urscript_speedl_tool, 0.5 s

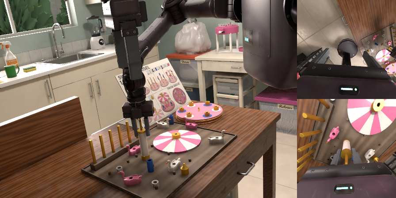R -84 463 1015, 0 100 0, 99 0 -14, 33. L -52 108 541, 0 100 0, -26 0 96, 110. Base. Camera 586, -4 31 95, 99 13 0

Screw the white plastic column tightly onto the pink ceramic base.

speedl(in_tool([0.032, 0.016, -0.064, 0.00, -0.01, 0.08]), a=5) # right
rq_move(197) # right
speedl(in_tool([0.000, -0.001, 0.000, 0.00, 0.00, 0.00]), a=5) # left
rq_move(0) # left
set_base([0.000, 0.000, 0.000])
